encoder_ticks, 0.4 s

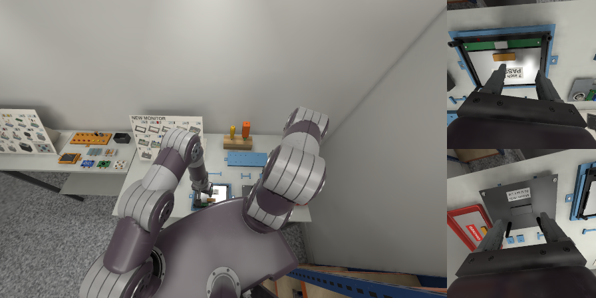R joints 53 6 83 99 -1 -9 -26, 163 -327 118, 0 0 -100, 44 90 0, 76. L joints -45 66 8 106 -5 0 10, 304 -53 68, 0 0 -100, 65 76 0, 62. Torso joints 886. Base. Camera 6 -32 929, 50 -23 -84, -41 -91 0
2655,2115,2995,3177,2038,1951,1749,76,1540,2803,2137,3254,1988,2043,2157,62,886,0,0,2048

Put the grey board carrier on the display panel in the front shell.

2655,2116,2995,3176,2040,1951,1748,76,1627,2850,2056,3252,2018,2081,1844,62,886,0,0,2048
